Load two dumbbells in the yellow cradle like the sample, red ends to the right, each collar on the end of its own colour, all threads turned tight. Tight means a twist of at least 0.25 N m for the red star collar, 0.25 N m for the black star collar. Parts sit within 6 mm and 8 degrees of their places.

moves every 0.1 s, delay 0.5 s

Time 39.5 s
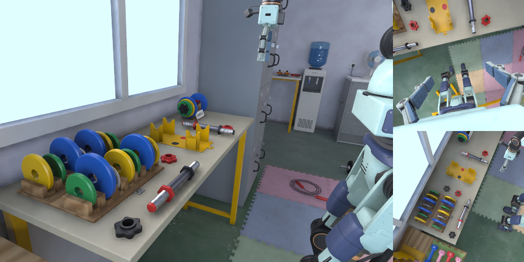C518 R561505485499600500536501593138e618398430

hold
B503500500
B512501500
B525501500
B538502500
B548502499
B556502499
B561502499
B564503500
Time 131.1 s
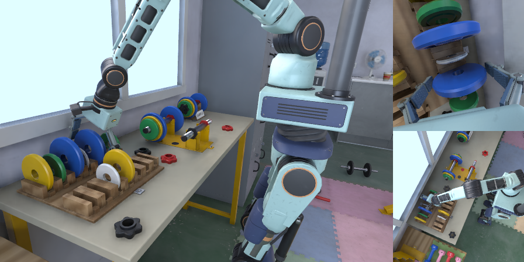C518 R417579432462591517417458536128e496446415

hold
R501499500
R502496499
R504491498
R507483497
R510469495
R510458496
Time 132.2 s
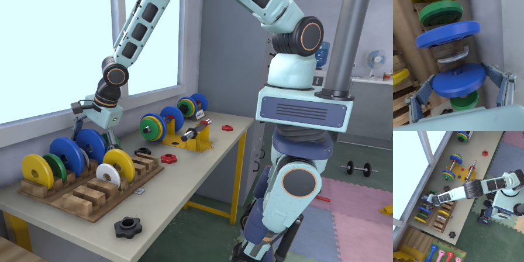C518 R419576431462591517417458536123e500441414

R548506520496500491500
R549507520497500492500
R549507520497501492500
R549507520496501491500
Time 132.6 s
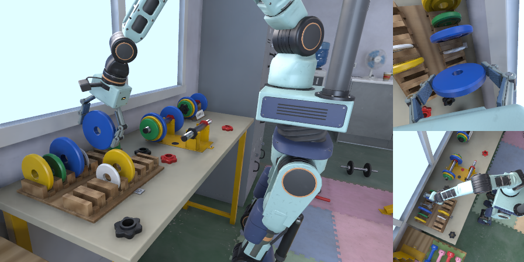C518 R429561433465593515415462537123e508426422

R548507520496500491500
R548508520496500492500
R549508520496500492500
R548508520497500491500
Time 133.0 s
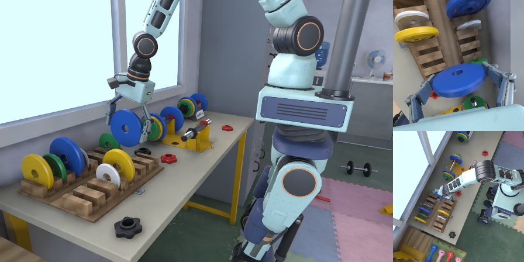C518 R450565442477597510411475539123e510421434

R544509519497500492500
R536511516497500494500
R522510511498500496500
R509507506
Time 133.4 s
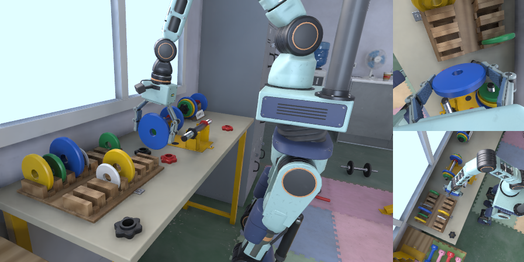C518 R471570450489599504409488540123e512419448

R502503502
R501500501
R501498501
hold
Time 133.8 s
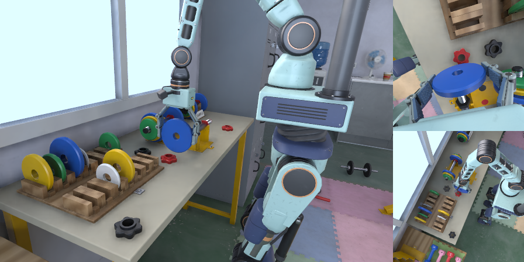C518 R488576458499600500408499540123e511422458

hold
hold
hold
R503497504501501500500
